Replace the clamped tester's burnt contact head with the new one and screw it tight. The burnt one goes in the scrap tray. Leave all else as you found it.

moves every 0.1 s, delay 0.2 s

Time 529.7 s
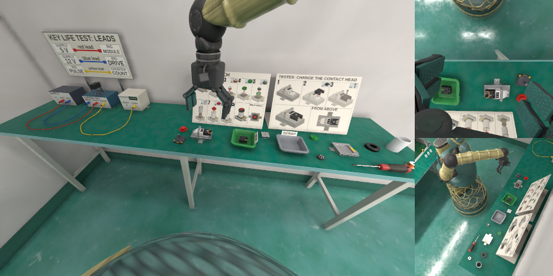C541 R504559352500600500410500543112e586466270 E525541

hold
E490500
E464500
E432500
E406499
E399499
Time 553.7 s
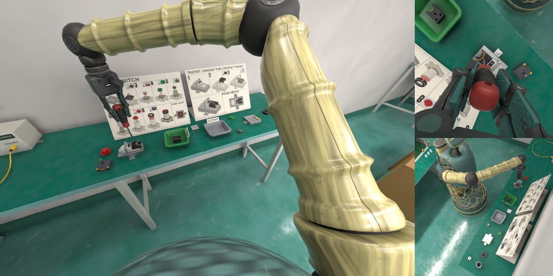C541 R419570369501600501448502415031e536507347 E494541

R500503500498446501500
R500503500498446500500e503524514
R500503499499446500500e502524513
R500503499499446500500e502523512
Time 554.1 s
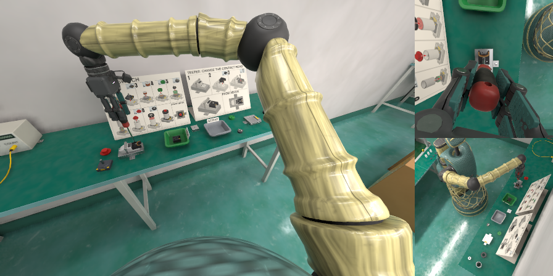C541 R419570369500600501527501404031e538516352 E494541

R500503500499446500500
R500503500499447500500e500520510
R500503500499447500500e500522510
R500503500499447500500e500521509
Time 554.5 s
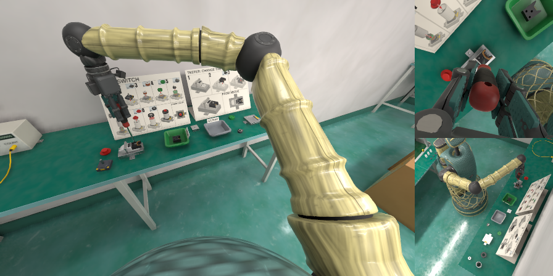C541 R419570369500600501588500453031e538524356 E494541

R500503500499448500500
R499503500499448500500e500518507
R499503500499448500500
R499503500499449501500e500518507
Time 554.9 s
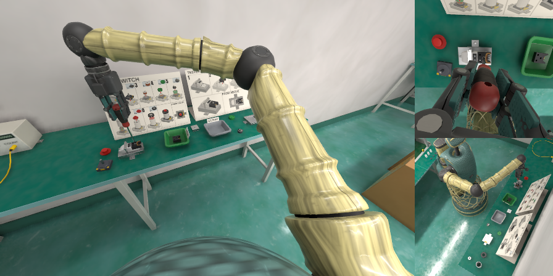C541 R419570369500600501595499530031e538531359 E494541

R500503500499449501500e500519507
R499503500498452501500
R499503500499470500500e500510503
R499503499499489501500
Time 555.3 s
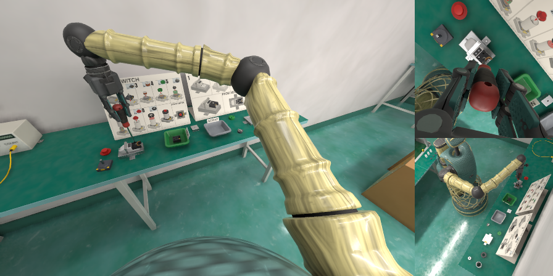C541 R419570369500600501548499588031e537536361 E494541

hold
hold
R499498500499505500500
R499494500499512500500
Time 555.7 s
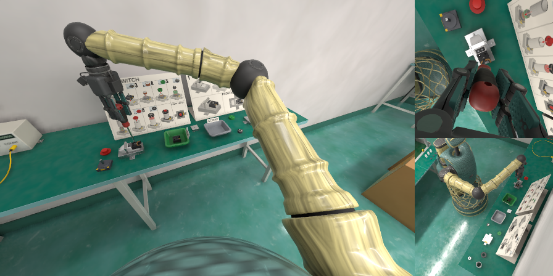C541 R419570369500600501532499595031e537538361 E494541

R499493500499528501500e501493498
R500496500500543501500e502490497
R500499500500550500500e502487496
R500499499500551500500
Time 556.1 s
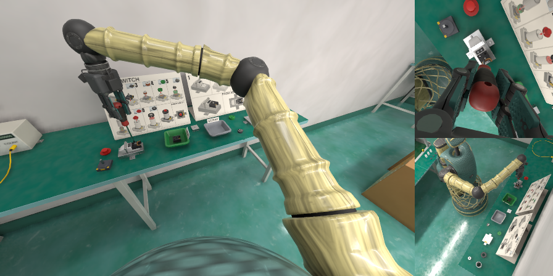C541 R419568369499600500559501581031e537534360 E494541

R500499499501551500500e502484494
R501499500501551500500e502487495
R500499500500551500500
R500499500500552501500e502484493
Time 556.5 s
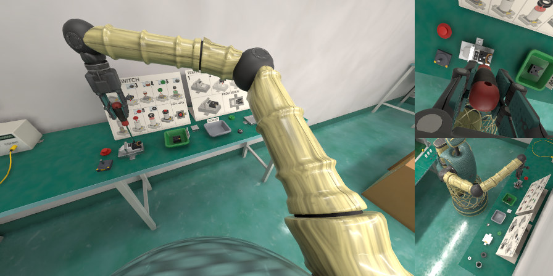C541 R419568369500600500599500516031e538528358 E494541

R500499499501552501500
R500500500500552500500e501483492
R500499500500553500500e499483492
R500499500500553500500e499482491
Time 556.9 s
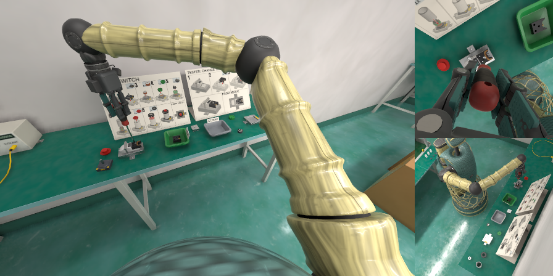C541 R419568369500600501581501442031e539520354 E494541

R500499499500553500500e499481489
R500499499501554500500e499480488
R500500500501554500500
R500499500500554501500e498479486
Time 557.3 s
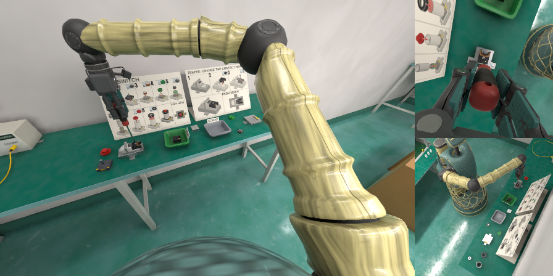C541 R419568369500600500514500401031e538512350 E494541

R500498500500553501500
R500499500500553500500e496479485
R500499499500555500500e495479484
R500499499500556500500e494478482
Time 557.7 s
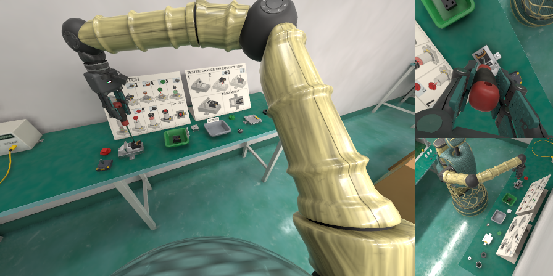C541 R419568369500600500437500422031e536502343 E494541

R500499500501556500500e492477480
R500499500501556500500
R500499500500557501500e490477476
R500498500500559501500e489479475
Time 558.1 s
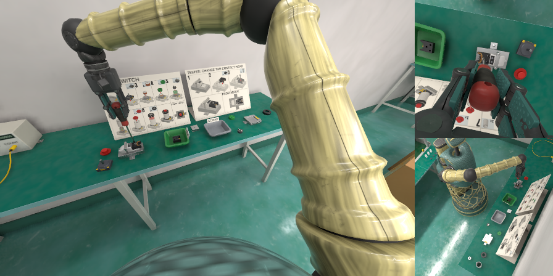C541 R419568368501600500400501495031e533492334 E494541

R500499500501559500500e486479473
R500499500501559500500
R500499499500559500500e482479470
R501498500500559500500e482481470
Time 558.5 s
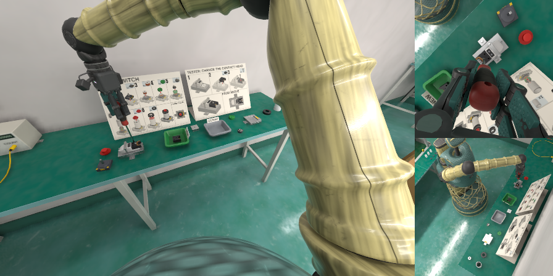C541 R419568368500600500433500575031e527482322 E494541

R501499501501559500500e480483468
R500499500501557500500
R500498499501538500500
R500498500500515500500
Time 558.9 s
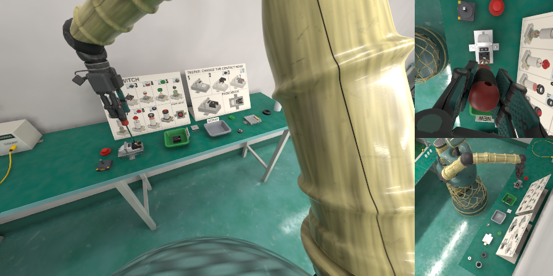C541 R419568368500600499517501599031e517475309 E494541

hold
hold
R500501500
R499503500501500500500
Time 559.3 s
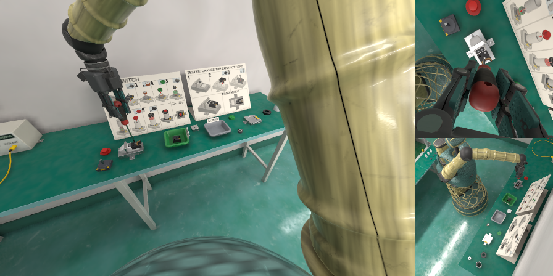C541 R419568368500600499540501592031e516474306 E494541

R500506501
R500507500500499500500e502502505
R500505500500492500500
R500502500500482500500
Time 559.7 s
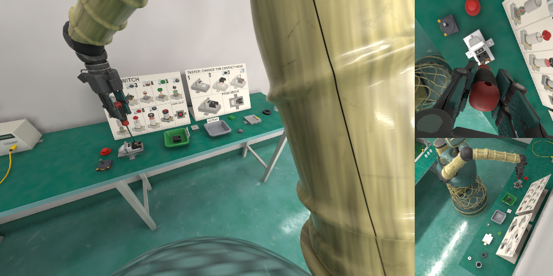C541 R419570369500600500540500592031e515475307 E494541

R500501500500465500500e516509521
R500502500500450500500
R500502501499443500500e523518535
R500502500498441500500
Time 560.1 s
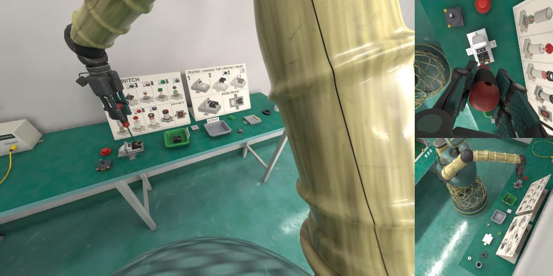C541 R419570369501600501501499600031e521478315 E494541

R499502500498441500500e520523534
R499502499499441500500
R500503500499441500500e516526531
R500503500499441500500
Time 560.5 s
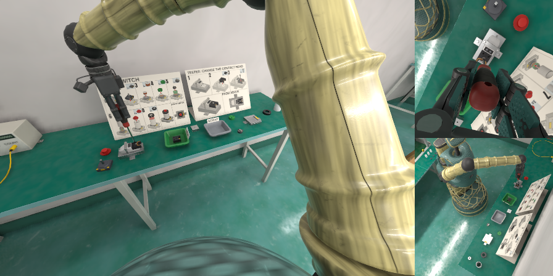C541 R419570369501600501424500565031e529487328 E494541

R500503500498442500500e513527527
R500503499499443500500e511527526
R499503499499444500500
R500503500499444500500e508526522
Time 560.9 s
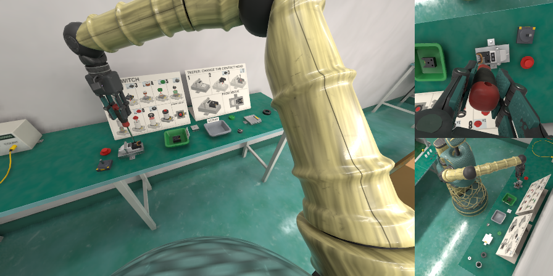C541 R419570369501600501402501482031e534497339 E494541

R500503500498444500500
R500503500498445500500e506526519
R500503499499446500500
R500503499499447500500e504524516
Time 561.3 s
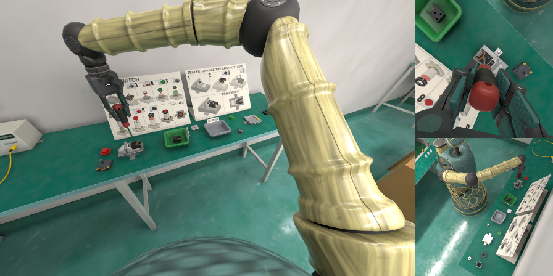C541 R419570369501600501448501415031e537507347 E494541

R500503500498447500500
R500503500498446500500e502525514
R500503499499446500500
R500503499499446500500e501523512
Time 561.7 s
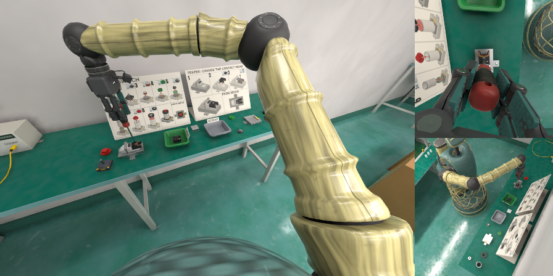C541 R419570369500600501525501403031e538516352 E494541

R500503500499446500500
R500503500499446499500e499522511
R500503500499447499500
R499503500499447500500e499520508
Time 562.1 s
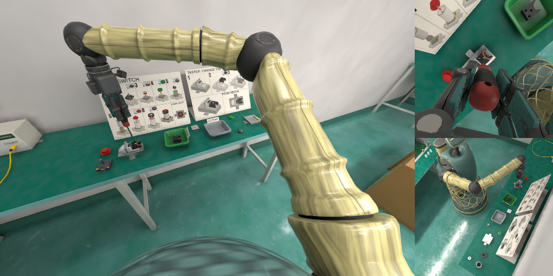C541 R419570369500600501588501452031e539524357 E494541

R500503500499448500500
R500503500499449500500e499519507
R500503500499449500500
R500503500499448500500e498516506
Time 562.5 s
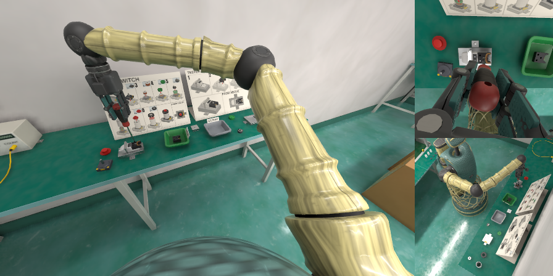C541 R419569369500600501596500528031e538531359 E494541

R500503500499448500500e497517506
R499503500499451500500e497516505
R499503500499468500500
R499503500500488500500
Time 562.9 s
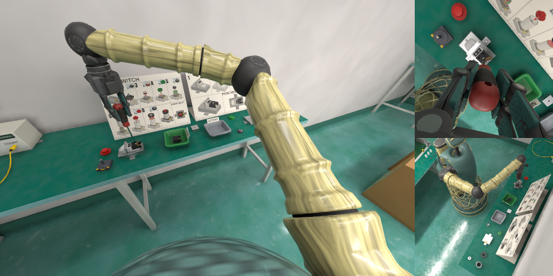C541 R420569369500600500549500587031e537537361 E494541

hold
hold
R500498500500505500500
R500494499500512500500e500496499
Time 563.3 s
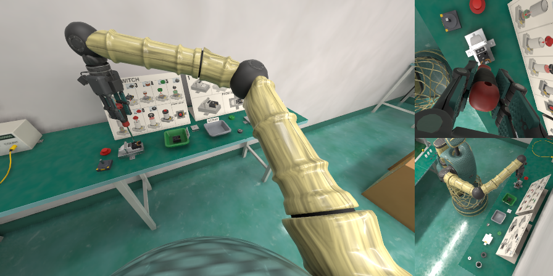C541 R419569369500600500532500595031e537537362 E494541

R500493499500528501500e501492498
R499496499501543501500e502488496
R500499500501550500500e502486495
R500499499500551500500
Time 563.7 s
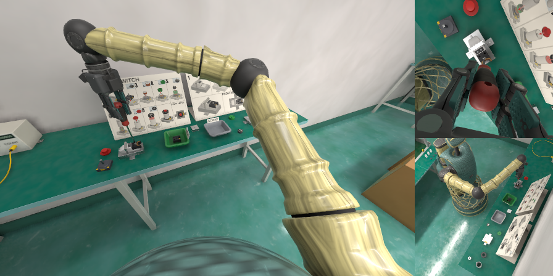C541 R419568369499600500559501581031e538534360 E494541

R500499499500551500500e502484494
R500499500500552500500e501487495
R500500500500552501500
R500499500500551501500e502483493
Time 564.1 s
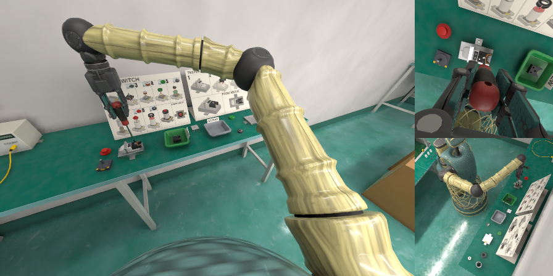C541 R419568369500600500599500516031e538527358 E494541

R500498499501551500500e500485493
R500500500500552500500
R499500500500553500500e500482491
R500499499500554500500e499483491
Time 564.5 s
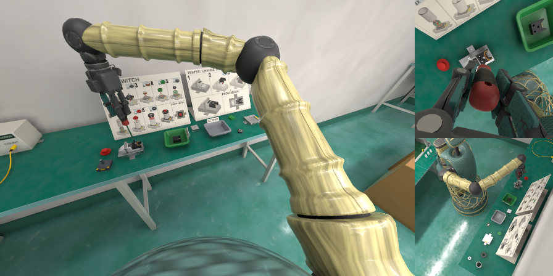C541 R419568369500600501581500442031e538520354 E494541

R500499499501554500500
R500499500501553500500e499480488
R500498499500553501500
R500500500500554501500e498481487
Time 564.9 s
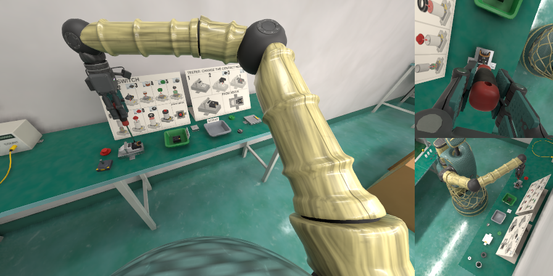C541 R419568369501600501513501401031e538512350 E494541

R500499500500554500500
R500499499500554500500e495479485
R500498500501554500500e496479485
R501499500500555500500
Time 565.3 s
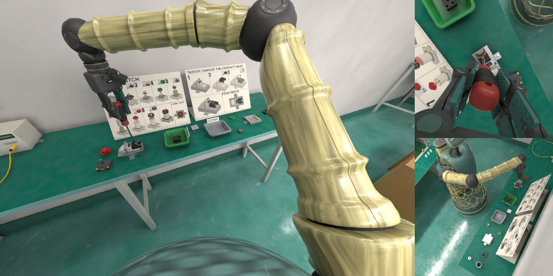C541 R419568369501600500437500422031e536502343 E494541

R500499500500556500500e493478480
R499499499501557500500
R500499500501558500500e491477477
R500498500501558501500
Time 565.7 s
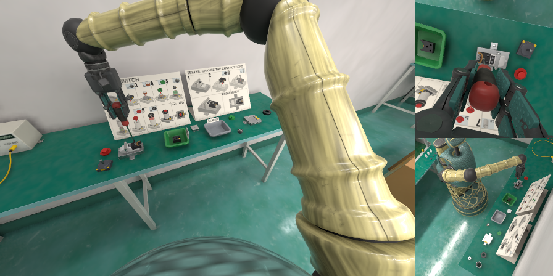C541 R419568369501600499400501495031e533492335 E494541

R500499500500558501500e488478473
R500499500500559501500e486479472
R500499500501559500500e483480470
R501498500501559500500
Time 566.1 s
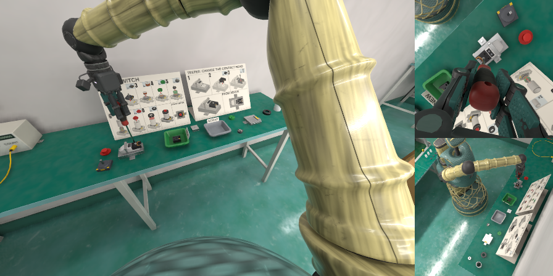C541 R419568368500600499433500574031e527483323 E494541

R500499499500559500500e479482467
R500498500500557500500
R501499501501539500500e485491477
R500499500501515500500
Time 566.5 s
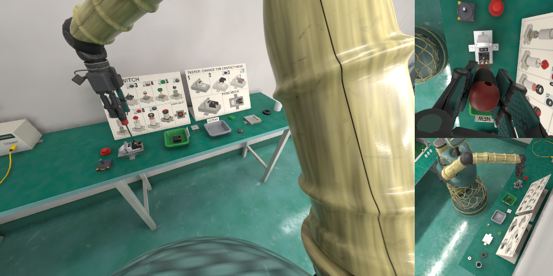C541 R419568368500600499517501599031e518475309 E494541

hold
R500500500500500500500
hold
hold
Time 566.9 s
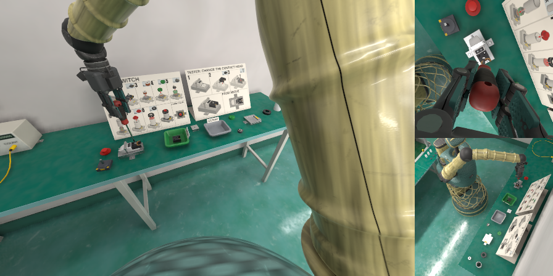C541 R419567368500600500539500592031e516474307 E494541

R500501500
R500503500
R500505499
R500507499
